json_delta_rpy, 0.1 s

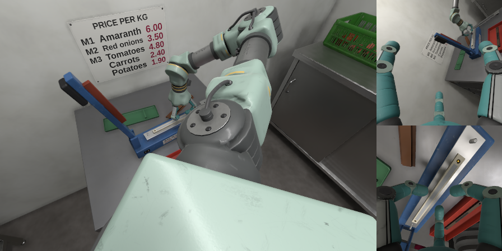R 244 -587 107, 0 -2 -100, -80 59 -1, 41, tips 0 -29 132, 24 14 133, -25 14 132. L 458 45 444, -9 -99 -7, -91 11 -41, 142, tips 0 82 147, 71 -41 147, -71 -41 147. Base. Head -73 51. Camera 47 -75 693, 19 -60 -77, -95 -30 0

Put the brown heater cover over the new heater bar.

{"right": {"position": {"x": 4.1, "y": -17.6, "z": 1.3}, "rotation": {"roll": -4.6, "pitch": -1.8, "yaw": 1.9}, "grip": 0.31}}
